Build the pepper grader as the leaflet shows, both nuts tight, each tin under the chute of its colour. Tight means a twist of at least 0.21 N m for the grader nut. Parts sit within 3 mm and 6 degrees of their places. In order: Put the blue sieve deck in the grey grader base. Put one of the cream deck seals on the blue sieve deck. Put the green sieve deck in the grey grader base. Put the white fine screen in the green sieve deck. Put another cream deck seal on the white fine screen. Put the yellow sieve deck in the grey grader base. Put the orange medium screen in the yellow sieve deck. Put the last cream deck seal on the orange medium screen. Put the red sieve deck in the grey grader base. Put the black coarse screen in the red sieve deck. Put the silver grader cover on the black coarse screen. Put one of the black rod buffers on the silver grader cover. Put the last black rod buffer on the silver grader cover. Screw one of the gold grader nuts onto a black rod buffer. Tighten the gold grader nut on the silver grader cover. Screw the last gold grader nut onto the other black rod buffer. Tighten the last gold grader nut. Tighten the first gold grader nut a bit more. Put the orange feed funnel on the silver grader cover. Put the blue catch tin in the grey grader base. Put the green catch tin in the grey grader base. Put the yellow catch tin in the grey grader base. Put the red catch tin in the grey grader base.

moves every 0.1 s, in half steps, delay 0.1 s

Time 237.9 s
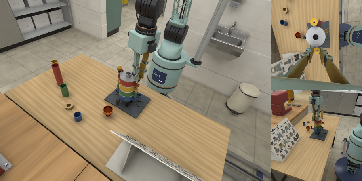C544 R519626406500600500581500559028e561456476

R500500500500580500500
R500500500500580500500
R500500500500580500500
R500500500500566500500
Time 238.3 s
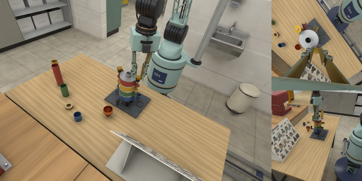C544 R519626406500600500600500502028e561456477

R500500500500536500500
hold
hold
R500500500500498500515
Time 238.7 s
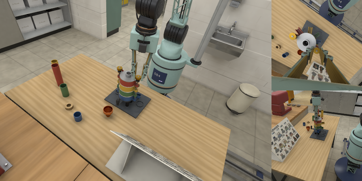C544 R519626406500600500599500486028e561456477

R500500500500492500509
R500500500500464500500
R500500500500436500500
R500500500500422500500
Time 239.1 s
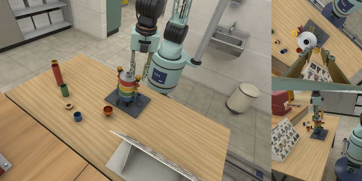C544 R519626406500600500599500512038e561456477

R500500500500418500500
R500500500500420500500
R500500500500420500500
R500500500500420500500
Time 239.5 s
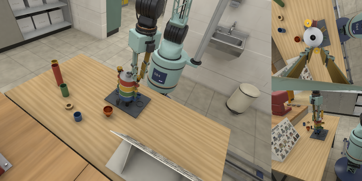C544 R519626406500600500575500567038e561456477

R500500500500420500500
R500500500500422500500
R500500500500422500500
R500500500500420500500
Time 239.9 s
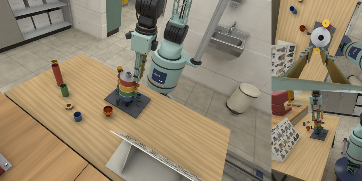C544 R519626406500600500524500597038e561456477

R500500500500420500500
R500500500500420500500
R500500500500422500500
R500500500500422500500
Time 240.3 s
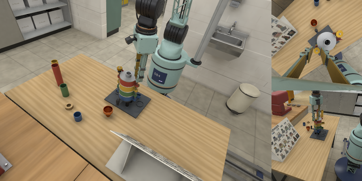C544 R520626406500600500464500593038e561456476

R498500500500420500500
R498500500500420500500
R500500500500422500500
R502500500500422500500
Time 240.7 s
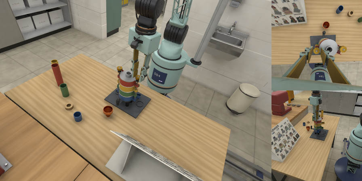C544 R519626406500600500418500557038e560456476

R500500500500420500500
R500500498500420500500
R500500498500420500500
R500500500500420500500
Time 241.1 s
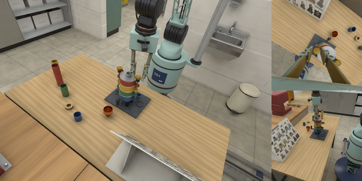C544 R519626406500600500400500500038e560456476

R500500502498422500500
R500500500498422500500
R500500500500420500500
R500500500500420500500
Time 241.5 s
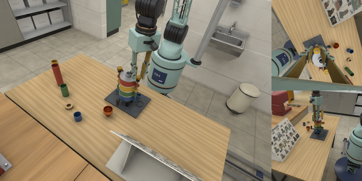C544 R519626406500600500418500443038e560456476

R500500500500422500500
R500498500500420500500
R500500498500420500500
R500500500498422500500
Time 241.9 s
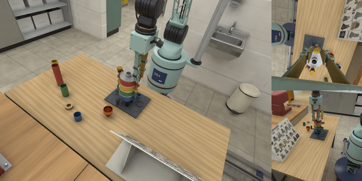C544 R519626406501600500465500406038e560456476

R500500500498420500500
R500500502500420500500
R500500500500422502500
R500500500500422500500
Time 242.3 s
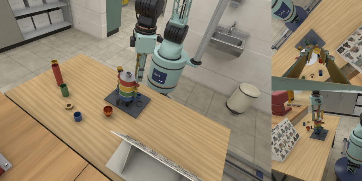C544 R519626406500600500524500403038e561456476

R500500500500422500500
R498500500500444500500
R500500500500476500500
hold
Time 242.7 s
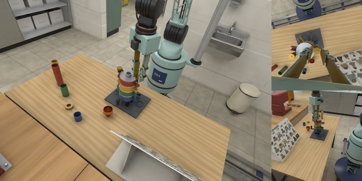C544 R519626406500600500561500421038e561456476

hold
R500500500500502500480
hold
hold
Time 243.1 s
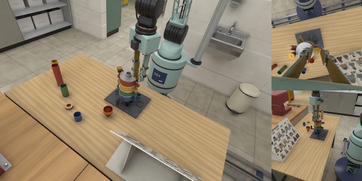C544 R519626406500600500560500420036e560456476

hold
hold
hold
hold
R500500500500524500500
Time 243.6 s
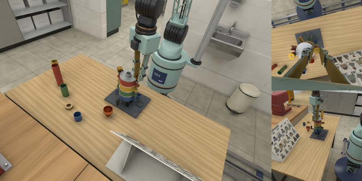C544 R519626406500600500560500420028e560456476

R500500500500556500500
R500500500500576500500
R500500500500580500500
R500500500500580500500
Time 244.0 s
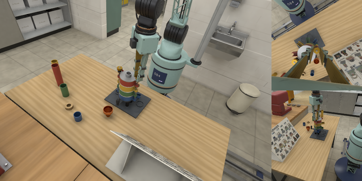C544 R519626406500600500521500402028e561456476

R500500500500580500500
R500500500500578500500
R500500498500578500500
R500500498500580500500
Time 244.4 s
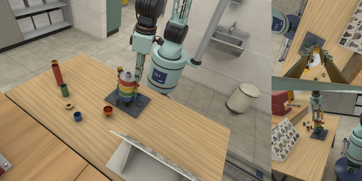C544 R519626406500600500462500407028e561456476

R500500498500580500500
R500500498500580500500
R500500498500578500500
R500500498500578500500
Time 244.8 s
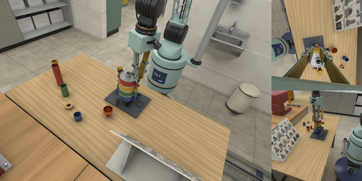C544 R519626406500600500416500445028e561456477

R500500498500580500500
R500500498500580500500
R500500498500580500500
R500500498500580500500
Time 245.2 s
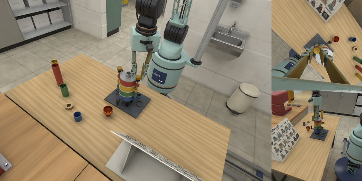C544 R519626406500600500400500503028e561456477

R500500498500580498500
R500500498500580498500
R500500498500578500500
R500500498500578500500
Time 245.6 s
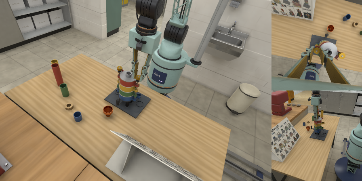C544 R520626406500600500419500559028e561456476

R500500498500580498500
R498500499500580498500
R498500499500580500500
R498500499500580500500
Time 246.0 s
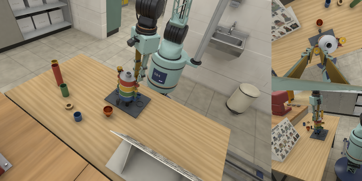C544 R520626406500600500467500594028e561456476

R500500498500580500500
R498500499500580500500
R498500499500578500500
R498500500500578500500
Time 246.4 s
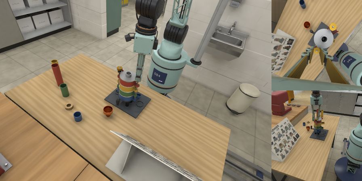C544 R520626406500600500526500596028e561456476

R498500500500580500500
R498500500500580500500
R498500500500580500500
R500500500500580500500
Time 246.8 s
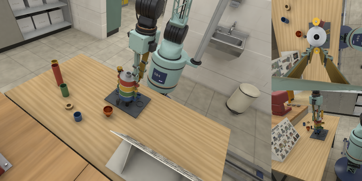C544 R520626406500600500576500565028e561456476

R500500500500580500500
R498500500500580500500
R498500500500580500500
R500500500500566500500
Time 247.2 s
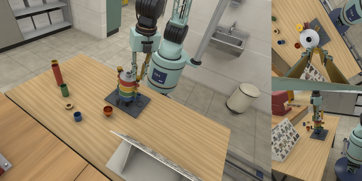C544 R519626406500600500600500509028e561456476

R500500500500536500500
hold
hold
R500500500500498500514
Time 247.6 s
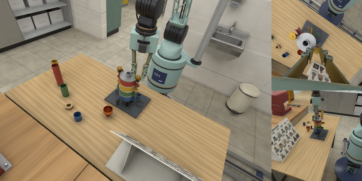C544 R519626406500600500599500486028e561456476

R500500500500492500509
R500500500500464500500
R500500500500434500500
R500500500500420500500
